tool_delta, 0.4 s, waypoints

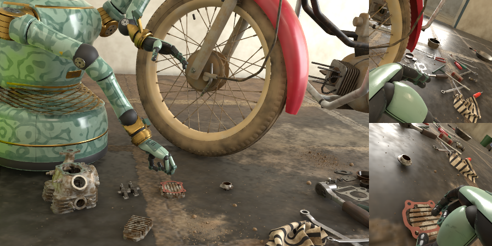R -30 532 1288, 15 98 15, 82 -4 -57, 19, tips 14 17 90, 14 62 92, 5 37 62. L -30 200 1342, 28 44 -85, -92 -15 -37, 81, tips 13 10 103, 18 -89 104, 3 -89 105. Camera 576, 2 28 96, 100 -7 0

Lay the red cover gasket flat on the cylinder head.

R494498535501504493501t500500500i500500500m500500500 L500500500500500500500
